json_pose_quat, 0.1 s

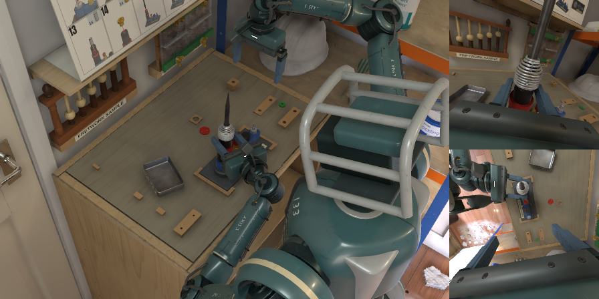R 420 -239 1225, -1 0 -100, 100 0 -1, 110. L 443 -149 1030, 93 -37 -9, -37 -93 0, 46. Base. Camera -99 639 2101, 37 -54 -76, -80 -60 4
{"right": {"position": [0.420, -0.239, 1.225], "rotation": [0.003, -0.707, -0.708, 0.003], "gripper": 0.110}, "left": {"position": [0.443, -0.149, 1.030], "rotation": [0.127, 0.726, -0.137, 0.661], "gripper": 0.046}, "base": [0.000, 0.000, 0.000]}

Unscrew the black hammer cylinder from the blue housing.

{"right": {"position": [0.420, -0.239, 1.226]}, "left": {"position": [0.441, -0.152, 1.031], "rotation": [0.271, 0.674, -0.293, 0.621]}}
